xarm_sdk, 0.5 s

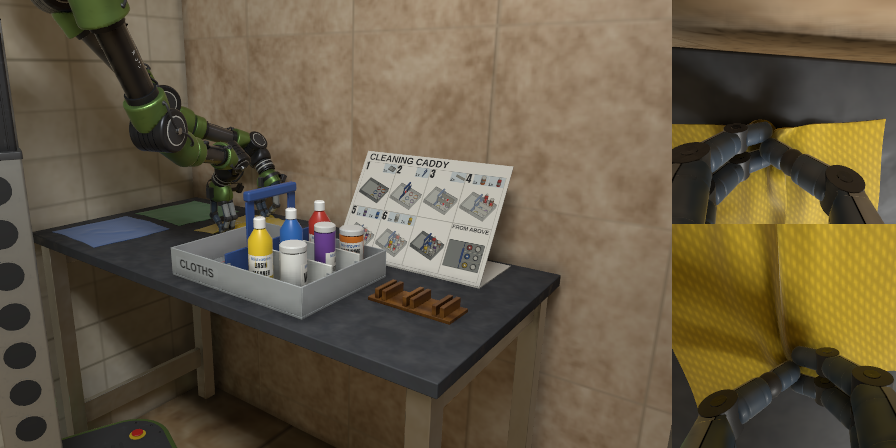R 459 159 16, 0 0 -100, 33 -94 0, 0, tips 0 4 141, 12 15 145, -12 11 142. L 653 231 17, 0 0 -100, 33 -94 0, 0, tips 0 -10 138, 12 -18 145, -12 -15 144. Base. Camera -113 -1447 489, 50 82 -26, 85 -52 0
right.set_servo_cartesian([459.2, 159.3, 16.2, 179.9, -0.1, 19.5])
right.set_gripper_position(0)
right.move_thumb(0.0, 4.3, 141.3)
right.move_index(11.5, 14.7, 145.4)
right.move_middle(-11.5, 11.2, 142.4)
left.set_servo_cartesian([653.3, 230.8, 17.1, -179.8, -0.2, 19.5])
left.set_gripper_position(0)
left.move_thumb(0.0, -9.9, 138.1)
left.move_index(11.5, -18.0, 145.1)
left.move_middle(-11.5, -15.1, 144.4)
base.move(0.0, 0.0, 0.0)

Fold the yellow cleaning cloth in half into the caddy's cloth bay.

right.set_servo_cartesian([455.4, 165.8, 68.5, 180.0, 0.1, 19.6])
right.move_thumb(0.0, 21.5, 128.6)
right.move_index(11.5, -5.5, 137.2)
right.move_middle(-11.5, 3.0, 138.8)
left.set_servo_cartesian([654.5, 223.9, 67.3, -179.9, 0.1, 19.5])
left.move_thumb(0.0, -21.7, 130.0)
left.move_index(11.5, -2.1, 138.9)
left.move_middle(-11.5, -0.3, 138.3)
base.move(0.0, 0.1, 0.0)
